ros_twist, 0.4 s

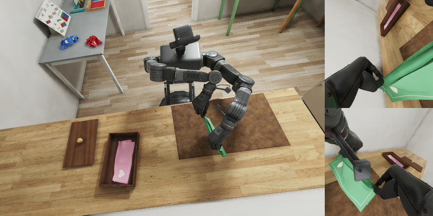R 528 99 168, 34 7 -94, 59 -79 16, 0, tips 15 36 125, 18 49 125, 6 45 63, -10 43 56, -22 42 51. L 713 138 168, 47 10 -88, -39 92 -10, 0, tips 15 -37 124, 17 -50 125, 7 -45 63, -10 -43 56, -22 -42 51. Base. Camera 927 -46 981, -49 -9 -86, 1 99 -11

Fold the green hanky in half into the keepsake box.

right_twist: {linear: {x: -0.001, y: 0.000, z: 0.000}, angular: {x: 0.00, y: 0.00, z: 0.00}}
right_gripper: {position: 0.000}
right_thumb: {thumb_x: 0.000, thumb_y: 0.000, thumb_z: 0.000}
right_index: {index_x: 0.000, index_y: 0.000, index_z: 0.000}
right_middle: {middle_x: 0.000, middle_y: 0.000, middle_z: 0.000}
right_ring: {ring_x: 0.000, ring_y: 0.000, ring_z: 0.000}
right_little: {little_x: 0.000, little_y: 0.000, little_z: 0.000}
left_twist: {linear: {x: 0.001, y: 0.001, z: 0.001}, angular: {x: 0.01, y: -0.01, z: 0.00}}
left_gripper: {position: 0.000}
left_thumb: {thumb_x: 0.000, thumb_y: 0.000, thumb_z: 0.000}
left_index: {index_x: 0.000, index_y: 0.000, index_z: 0.000}
left_middle: {middle_x: 0.000, middle_y: 0.000, middle_z: 0.000}
left_ring: {ring_x: 0.000, ring_y: 0.000, ring_z: 0.000}
left_little: {little_x: 0.000, little_y: 0.000, little_z: 0.000}
cmd_vel: {linear: {x: 0.116, y: -0.251}, angular: {z: -0.273}}
